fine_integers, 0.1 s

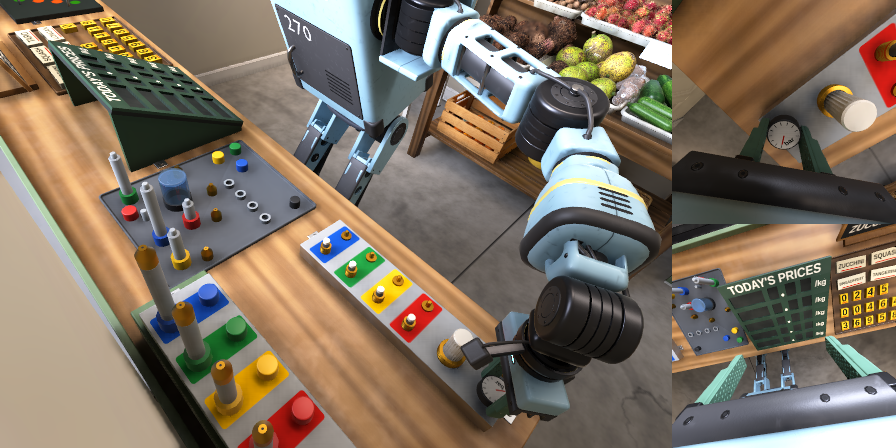R 438 -193 374, 0 0 -100, 0 -100 0, 110. L 405 739 56, 1 0 -100, -78 -62 -1, 40. Base. Camera 739 676 575, -53 -43 -73, -72 68 12
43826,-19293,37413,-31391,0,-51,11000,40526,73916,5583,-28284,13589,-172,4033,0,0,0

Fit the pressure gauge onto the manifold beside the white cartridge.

43826,-19294,37393,-31390,0,-46,11000,40521,73923,5583,-28288,13587,-168,5233,4,-2,-3
